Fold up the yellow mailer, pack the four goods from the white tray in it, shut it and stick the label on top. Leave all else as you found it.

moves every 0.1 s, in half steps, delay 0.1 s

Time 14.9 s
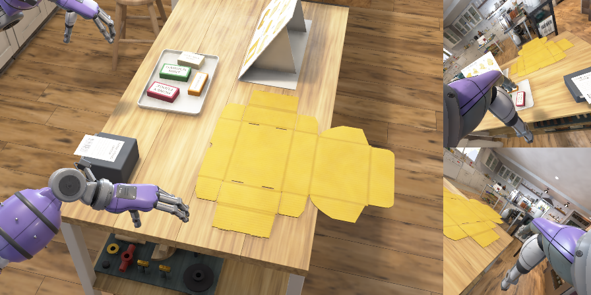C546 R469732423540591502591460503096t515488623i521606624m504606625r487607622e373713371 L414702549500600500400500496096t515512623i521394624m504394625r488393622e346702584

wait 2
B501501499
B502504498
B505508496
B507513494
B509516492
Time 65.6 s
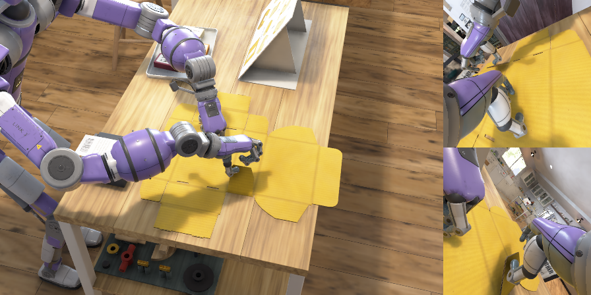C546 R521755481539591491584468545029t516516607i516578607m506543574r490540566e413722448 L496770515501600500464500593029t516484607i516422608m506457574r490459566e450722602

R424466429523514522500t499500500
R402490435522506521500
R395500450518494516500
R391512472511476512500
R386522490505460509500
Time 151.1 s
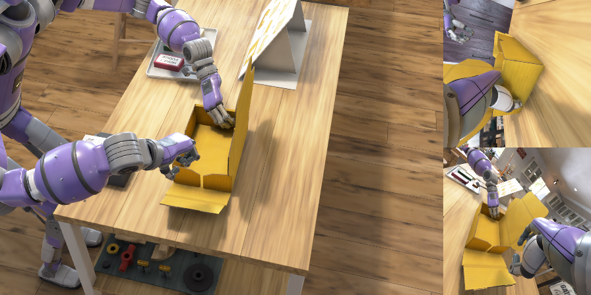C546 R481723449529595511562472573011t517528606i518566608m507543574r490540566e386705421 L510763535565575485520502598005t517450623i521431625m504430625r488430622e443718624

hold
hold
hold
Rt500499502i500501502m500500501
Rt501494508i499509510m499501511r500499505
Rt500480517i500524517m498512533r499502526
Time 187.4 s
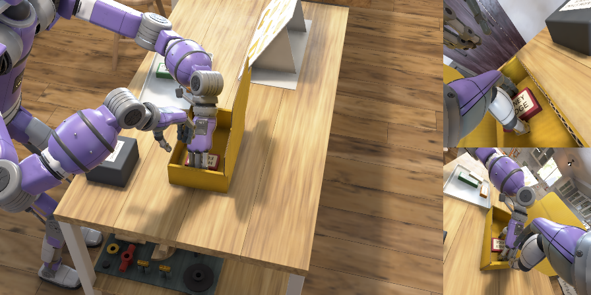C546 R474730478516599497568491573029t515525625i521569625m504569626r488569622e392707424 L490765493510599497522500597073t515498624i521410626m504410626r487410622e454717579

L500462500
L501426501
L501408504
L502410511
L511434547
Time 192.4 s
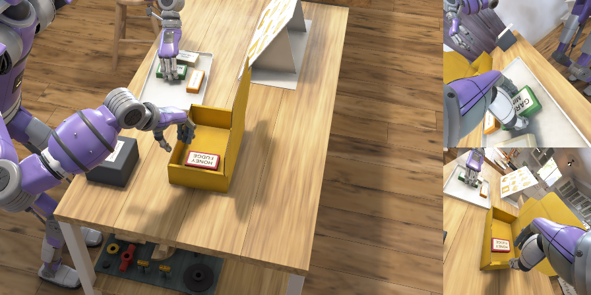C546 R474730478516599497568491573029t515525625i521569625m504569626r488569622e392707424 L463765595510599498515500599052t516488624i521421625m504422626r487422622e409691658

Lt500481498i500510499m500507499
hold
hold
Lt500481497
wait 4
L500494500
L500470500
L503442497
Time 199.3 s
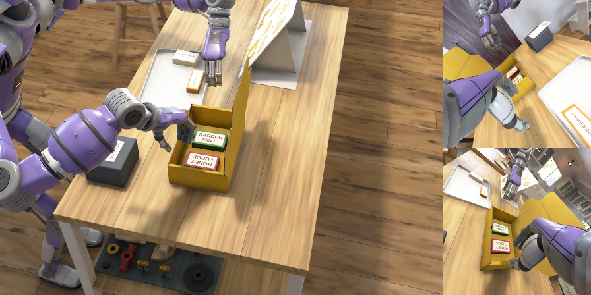C546 R474730478516599497568491573029t515525625i521569625m504569626r488569622e392707424 L498740562511599497524500597066t515494624i521413626m504413625r488412622e446707626

L455510611501504501500
L448514609501504501500
L444516605501504501500
L441516605501504501500
L443516604499504501500
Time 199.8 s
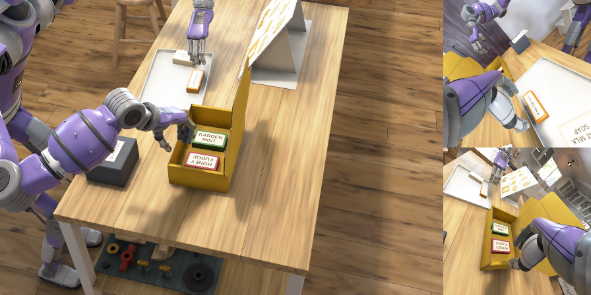C546 R474730478516599497568491573029t515525625i521569625m504569626r488569622e392707424 L485743591511599497527500596066t515494624i521413626m504413625r488412622e428702646

L446518601499504501500
L454530586501504501500
L469550555
L486548523
L495528510
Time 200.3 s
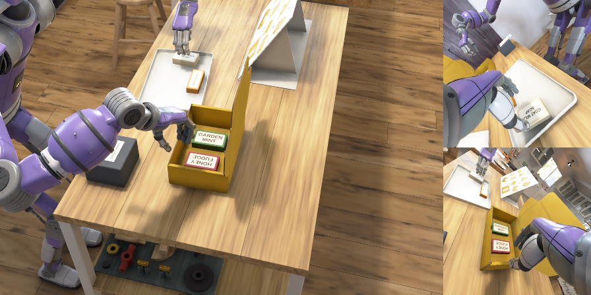C546 R474730478516599497568491573029t515525625i521569625m504569626r488569622e392707424 L474751611510599497530500595066t515494624i521413626m504413625r488412622e412692657

hold
hold
hold
L499524499
L499548499
L499558499
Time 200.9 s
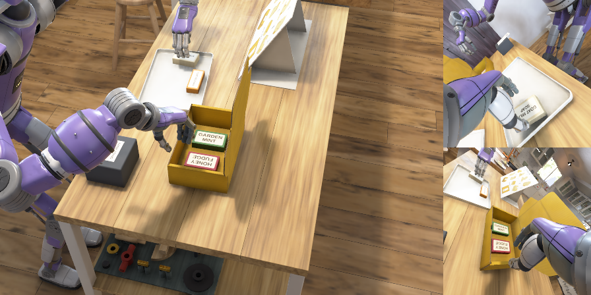C546 R474730478516599497568491573029t515525625i521569625m504569626r488569622e392707424 L474755612510599497530500595066t515494624i521413626m504413625r488412622e412693657

L499546499
L499528499
hold
Lt501497501
L501518504
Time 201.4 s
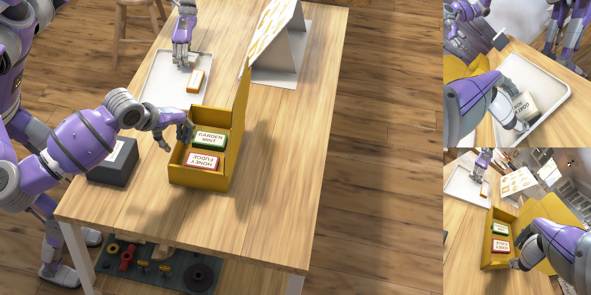C546 R474729478516599497568491573029t515525625i521569625m504569626r488569622e392707424 L473762611511599499530498596068t514496624i521413626m504413625r488412622e413695656

Lt501495501i500502500m500503500r500503500
Lt501494500i500504500m500505500r500505500
Li500504500m500505500
Li500505500m500505500r500505500
Lt501494501i500505500m500505500r500505500
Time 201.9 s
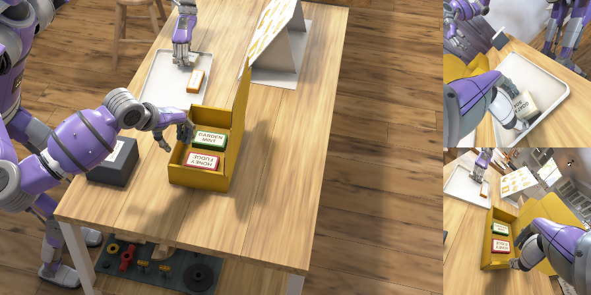C546 R474730478516599497568491573029t515525625i521569625m504569626r488569622e392707424 L474762612511599500529497596062t514494624i521416626m504417625r488416622e413695657

Lt501493501i500505500m500505500r500505500
Li500505500m500505500r500505500
Lt501494500i500505500m500505500r500505500
Li500505500m500505500r500505500
Lt501494500i500506500m500505500r500505500
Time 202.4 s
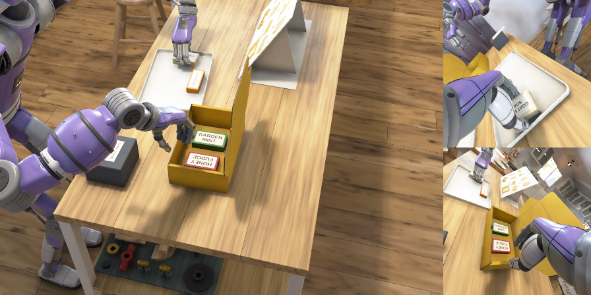C546 R474729478516599497568491573029t515525625i521569625m504569626r488569622e392707424 L474762612511599500529497596053t514493624i521424626m504425626r488424622e413695657

Lt501493501i500506500m500505500r500505500
Lt501497501i500501500m500501500r500506500
Lt501490500i500503499m500501499
Lt502482499i500507498m500503498r500502499
Lt502477498i500509497m500505498r500504499
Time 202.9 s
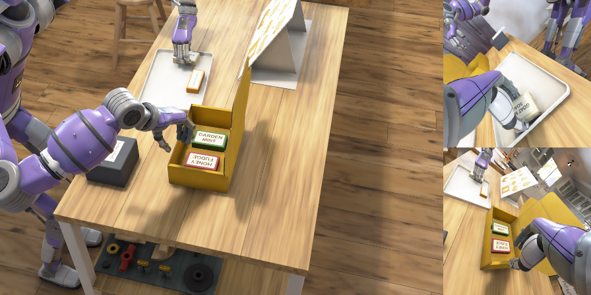C546 R474729478516599497568491573029t515525625i521569625m504569626r488569622e392707424 L474762612511599500529497596049t514494624i521429625m504429625r488431622e413695657

Li500508498m500504499r500503499
Lt502477498i500509498m500504499
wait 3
L499512499
L499490499
L500460494
L512434481
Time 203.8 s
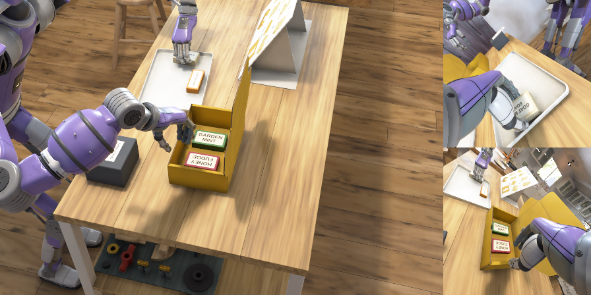C546 R474730478516599497568491573029t515525625i521569625m504569626r488569622e392707424 L473762612511599499530498595047t515492624i521430625m504430625r488431622e412695657

L522430461497498500500
L537450434t499479498i500511498m500505499e542520478
L551464410499496501500
L558474398499496501500
L557476396500496500500
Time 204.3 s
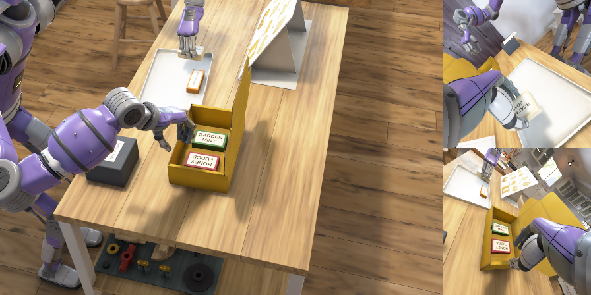C546 R474729478516599497568492573029t515525625i521569625m504569626r488569622e392707424 L481748599510599497528500596047t515491624i521429625m504429625r488430622e420698652

L556476395500496497500
L553478398499496499500
L547480397499496499500
L540482393500496500500
L529484390e553500427
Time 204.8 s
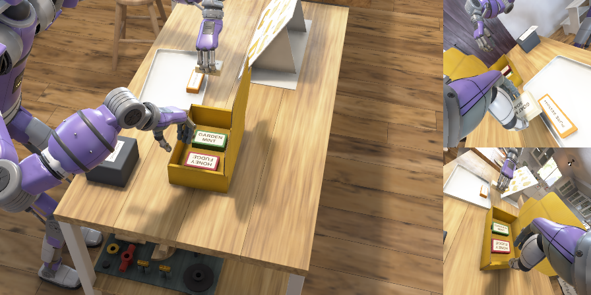C546 R474729478516599496568492573029t515525625i521569625m504569626r488569622e392707424 L495742572510599497525500597047t515491624i521429626m504429625r488430622e440706634

L521488389500498497500
L509492389
L501496388499498499500
L492500393
L484502393
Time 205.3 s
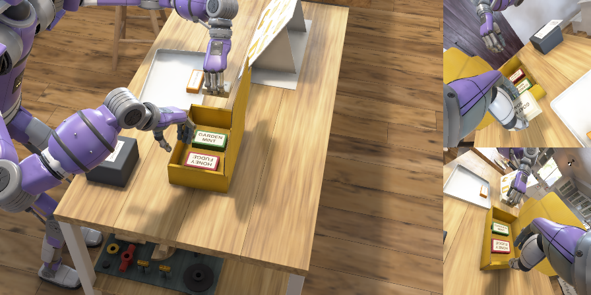C546 R474730478516599497568492573029t515525625i521569625m504569626r488569622e392707424 L500739542510599498523500597047t515491624i521429626m504429625r488430622e452707615

L478504393e520500436
L475504393e517498433
L477504394e515498430
L475506393
L476506397
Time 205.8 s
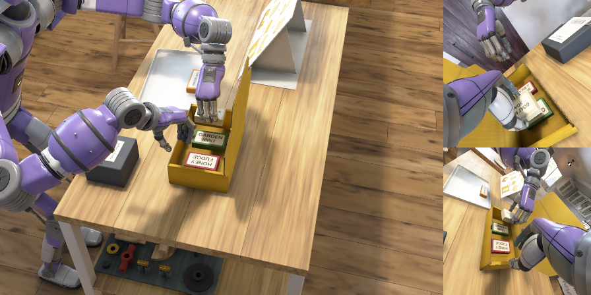C546 R474730478516599497568492573029t515525625i521569625m504569626r488569622e392707424 L494740514510599498523500597047t515491624i521429626m504429625r488430622e457707596

L478504404
L485504436t498480498m500506498
L495500477
hold
hold
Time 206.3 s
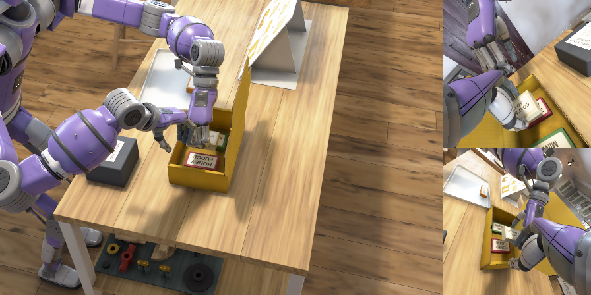C546 R474729478516599497568491573028t515525625i521569625m504568626r488569622e392707424 L490742495510599498523500597047t514491624i521429626m504429625r487430622e458707581

L497530494
Rm499500500 L496560487
L498574491
L500566497t501479498
L499548499e493516498
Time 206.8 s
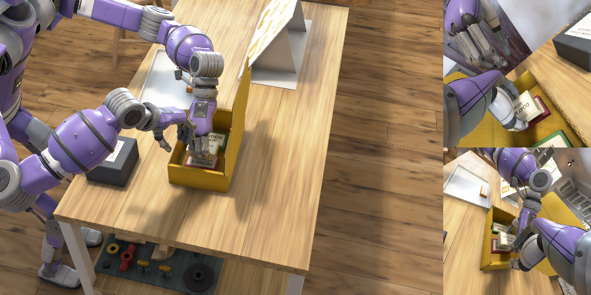C546 R474730478516599497568491573028t515525625i521569625m504569626r488569622e392707424 L490752493510599498523500597047t514491624i521430625m504429625r487430622e456712580

Rm501500500 L499532499
L500516500
hold
L501514501
hold
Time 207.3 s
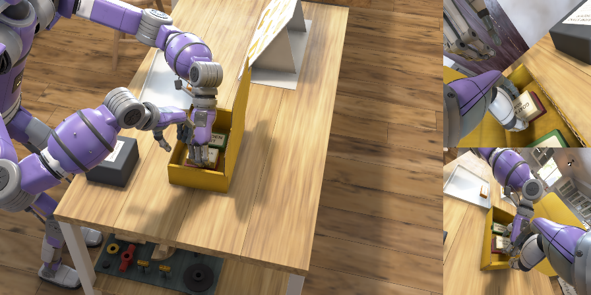C546 R474730478516599497568491573028t515525625i521569625m504569626r488569622e392707424 L490757493511599497523500597047t514492624i521430625m504430625r488430622e455714579

Lt500484499i500508498m500504499r500502500
Lt500495500i500503500m500501500r500501500
Lt500501500i500499500m500499500r500499500
L500514503t500501500i500498500m500498500r500499500
Lt500501500i500498500m500498500r500498500
Lt500502500i500498500m500498500r500497500
Lt500504500i500493500m500493500r500493500
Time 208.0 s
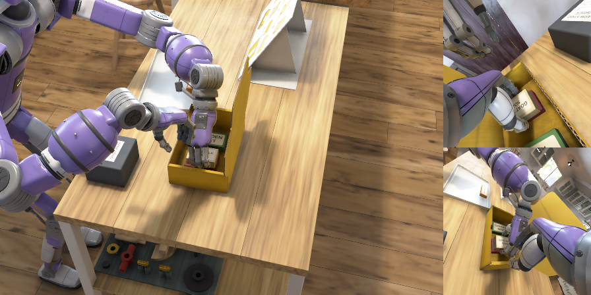C546 R474730478516599497568491573028t515525625i521569625m504569626r488569622e392707424 L490759493510599497523500597051t514494624i521428626m504428625r487429622e455715579

Lt501504500i500487500m500488500r500487500
Lt501500500
Lt501497500i500494500
Lt501495500m500498500
Lr500499500
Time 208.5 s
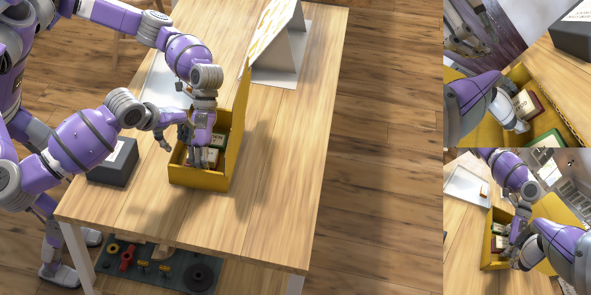C546 R474730478516599497568491573028t515525625i521569625m504569626r488569622e392707424 L490759493510599497523500597065t515495624i521415626m504415625r487415622e455715580

L500492500
L501458499
L501424504500498500500t500499500
L506420533500490500500
L515434567500478500500
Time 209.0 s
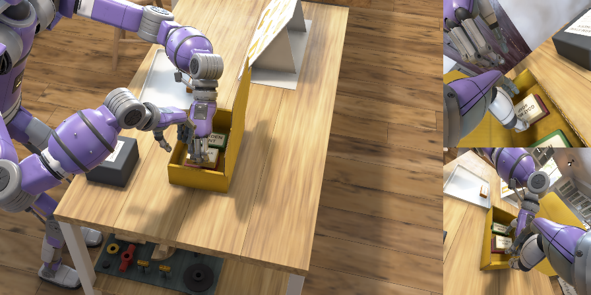C546 R474730478516599497568491573028t515525625i521569625m504569626r488569622e392707424 L490749494511599497522500598063t515493624i521414626m504415625r487414622e456711580

L525460599501468501500e500484598
L529480617501462501500e489490613
L528490626501460501500
L528490626499458501500
L525492626500458500500
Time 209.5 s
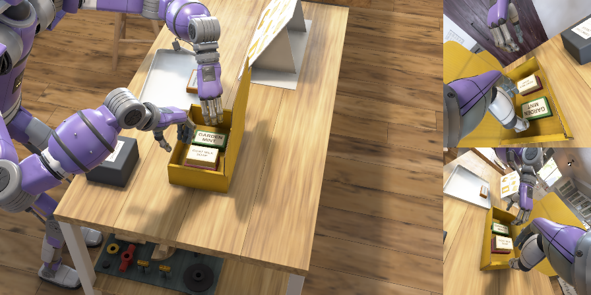C546 R474730478516599497568491573028t515525625i521569625m504569626r488569622e392707424 L496741522511599501490500599062t515492624i521414626m504415625r487414622e455708605

L521494624500456500500
L513496627499448499500
L501500623497442497500e437484600
L485504611496440496500e432478595
L471508602495436494500
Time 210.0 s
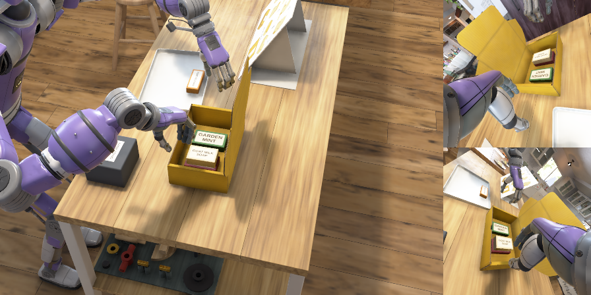C546 R474730478516599497568491573028t515525625i521569625m504569626r488569622e392707424 L500740555511599504446503584062t515492624i521414626m504415625r487414622e442706631

L459514583493436493500
L453516573493434490500
L447518567493434490500
L448524561492438491500
L461542544493452493500
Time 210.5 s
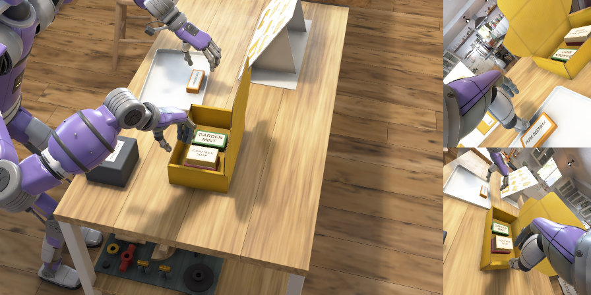C546 R474730478516599497568491573028t515525625i521569625m504569626r488569622e392707424 L488743576517598506409514539062t515492624i521414626m504415625r487414622e424701650

L475556529496468496500
L488542514
L496516504500496500500
L500502500
hold
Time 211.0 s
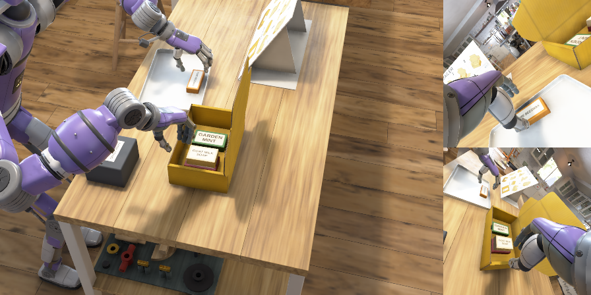C546 R474730478516599497568491573028t515525625i521569625m504569626r488569622e392707424 L483752582519598507404518520062t515492624i521414626m504415625r487414622e419701653

hold
hold
L497524500
L494548500
L496556498
L497546500500500497500
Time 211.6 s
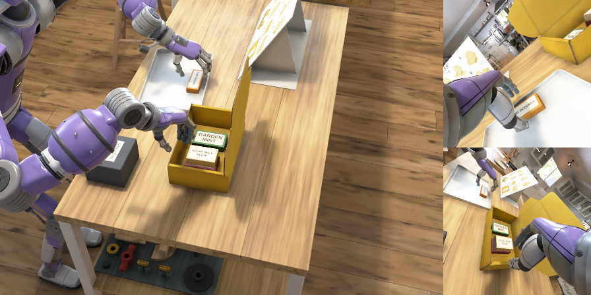C546 R474730478516599497568491573028t515525625i521569625m504569626r488569622e392707424 L482758582519598507404517520062t515492624i521415626m504415625r487414622e419703652

L492528500
L486510502499500496500
L486500505
L487502504501500501500
L491502502501500504500
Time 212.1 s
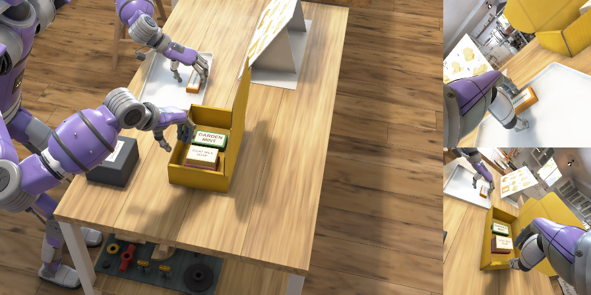C546 R474730478516599497568491573028t515525625i521569625m504569626r488569622e392707424 L480763582521597506404520520062t515492624i521414626m504415625r487414622e417705653

L494502500501500507500
L500504500502498514500
L503504500503498519500
L504504499503500521500
L504504499505502520500
